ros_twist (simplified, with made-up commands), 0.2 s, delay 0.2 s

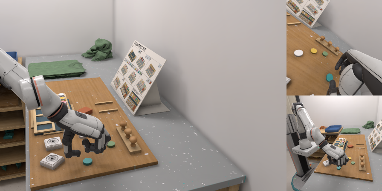R 678 -229 849, 2 1 -100, 97 23 2, 25, tips 23 34 155, 23 99 156, 8 62 106, -14 57 94, -30 55 85. Base. Camera 733 -1030 1416, 14 91 -40, 99 -14 4

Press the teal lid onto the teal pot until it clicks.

twist: {linear: {x: 0.001, y: -0.003, z: -0.034}, angular: {x: 0.00, y: 0.00, z: 0.00}}
gripper: {position: 0.025}
thumb: {thumb_x: 0.000, thumb_y: 0.000, thumb_z: 0.000}
index: {index_x: 0.000, index_y: 0.000, index_z: 0.000}
middle: {middle_x: 0.000, middle_y: 0.000, middle_z: 0.000}
ring: {ring_x: 0.000, ring_y: 0.000, ring_z: 0.000}
little: {little_x: 0.000, little_y: 0.000, little_z: 0.000}
cmd_vel: {linear: {x: 0.000, y: 0.000}, angular: {z: 0.00}}
